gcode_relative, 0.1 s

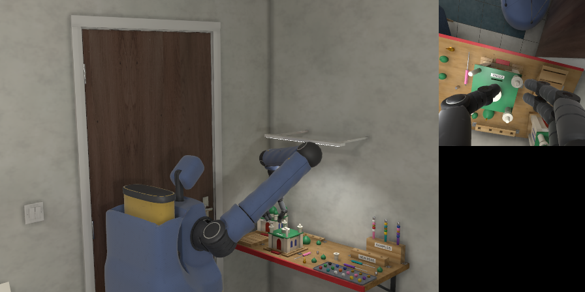R 700 -43 183, 0 2 -100, -12 99 2, 46, tips 0 -35 176, 15 34 178, -15 34 178. Base. Camera -1581 -1869 1049, 71 69 -16, 70 -72 -1

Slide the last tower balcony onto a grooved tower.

G91 G1 X5.5 Y-18.1 Z-1.2 A0.0 B0.0 C0.0 S46.9
